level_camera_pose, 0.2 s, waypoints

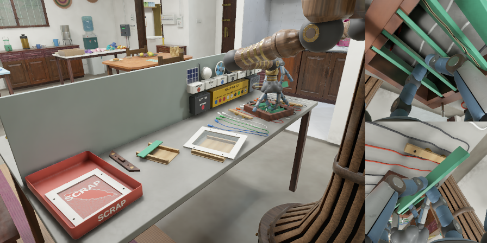R 672 449 1705, 19 90 -39, 40 -44 -80, 2, tips 0 -10 178, 125 0 173, 0 12 178, -133 0 169. L 557 558 1477, 7 99 -13, -46 14 87, 4, tips 0 11 180, 146 0 157, 0 -12 180, -140 0 163. Base. Camera 1397, -1 39 92, 100 3 0
R668612676519590461540456420002t500500500i500500500m500500500r500500500 L639639619507599487454514587004t500500500i500500500m500500500r500500500 B500500500

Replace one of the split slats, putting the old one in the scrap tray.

R668612676519590461540456420000t500504497m500494496 L639639619507599487454514587000t500495496i492500506m500506495r501500501
